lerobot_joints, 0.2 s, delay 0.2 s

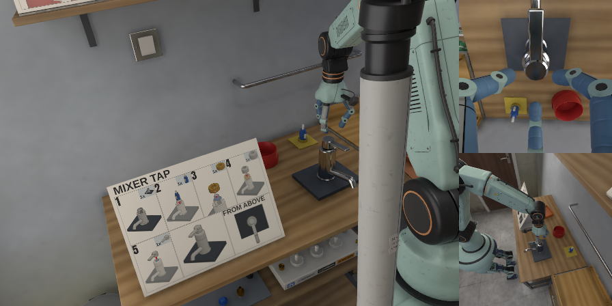R joints 15 16 102 2 54 -78, 447 -118 223, 0 0 -100, 47 89 0, 50, tips 0 -36 146, 27 16 146, -27 16 146. Torso joints 276. Base. Camera -293 495 777, 78 -28 -56, -41 -91 -11
{"j1.pos": 14.7, "j2.pos": 16.2, "j3.pos": 102.5, "j4.pos": 2.5, "j5.pos": 53.6, "j6.pos": -78.3, "grip.pos": 35, "thumb_x.pos": 0.0, "thumb_y.pos": -35.7, "thumb_z.pos": 146.3, "index_x.pos": 27.2, "index_y.pos": 15.5, "index_z.pos": 146.1, "middle_x.pos": -27.3, "middle_y.pos": 15.5, "middle_z.pos": 146.1, "t1.pos": 275.6, "forward.pos": 0.0, "left.pos": 0.0, "turn_left.pos": 0.0}

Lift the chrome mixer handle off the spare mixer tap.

{"j1.pos": 14.4, "j2.pos": 20.5, "j3.pos": 105.4, "j4.pos": 2.7, "j5.pos": 46.3, "j6.pos": -77.9, "grip.pos": 37, "thumb_x.pos": 0.0, "thumb_y.pos": -34.9, "thumb_z.pos": 146.3, "index_x.pos": 30.1, "index_y.pos": 17.5, "index_z.pos": 146.1, "middle_x.pos": -30.1, "middle_y.pos": 17.5, "middle_z.pos": 146.1, "t1.pos": 275.5, "forward.pos": 0.0, "left.pos": 0.0, "turn_left.pos": 0.0}
